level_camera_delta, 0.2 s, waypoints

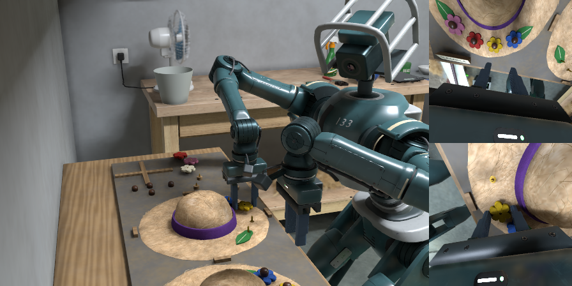R 73 600 1169, 0 100 0, -96 0 -27, 44. L 155 499 838, -1 100 1, -25 -1 97, 40. Base. Camera 639, -1 34 94, 100 2 0

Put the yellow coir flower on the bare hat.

R500510500500500500498 L500500500 B500500500
